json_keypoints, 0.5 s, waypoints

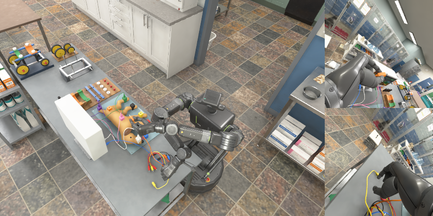R 563 88 81, 2 -19 -98, 100 7 1, 14, tips 15 26 124, 15 67 125, 6 43 74, -10 41 67, -21 39 60. L 612 -171 466, 9 -99 -9, -100 -9 0, 1, tips 15 -35 124, 16 -56 126, 7 -45 63, -10 -43 56, -22 -41 51. Base. Camera 1029 454 1446, -46 -45 -76, -73 68 5
{"right": {"points": [560.4, 111.3, 198.9, 546.1, 87.1, 81.0, 579.9, 89.5, 81.3], "thumb": [14.9, 26.3, 123.9], "index": [15.2, 67.5, 125.4], "middle": [6.4, 43.1, 74.0], "ring": [-9.7, 40.6, 66.5], "little": [-20.9, 38.8, 59.8]}, "left": {"points": [600.5, -52.0, 476.1, 601.3, -172.0, 465.8, 622.1, -170.0, 465.7], "thumb": [15.4, -34.7, 123.9], "index": [15.9, -56.4, 125.5], "middle": [6.9, -44.7, 63.1], "ring": [-10.0, -43.3, 55.6], "little": [-21.8, -41.5, 50.9]}, "base": [0.0, 0.0, 0.000]}

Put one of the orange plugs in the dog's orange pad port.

{"right": {"points": [626.3, 52.8, 166.2, 612.7, 22.2, 49.7, 646.3, 25.4, 49.8], "thumb": [14.5, 26.3, 124.0], "index": [15.9, 66.7, 124.7], "middle": [6.3, 43.2, 73.9], "ring": [-9.8, 40.7, 65.9], "little": [-20.7, 38.7, 59.8]}, "left": {"points": [600.7, -52.2, 475.9, 601.9, -172.2, 465.4, 621.8, -170.3, 465.4], "thumb": [18.8, -59.7, 114.0], "index": [20.5, -32.2, 113.7], "middle": [6.9, -44.8, 63.0], "ring": [-10.2, -43.6, 55.4], "little": [-21.0, -40.6, 51.6]}}
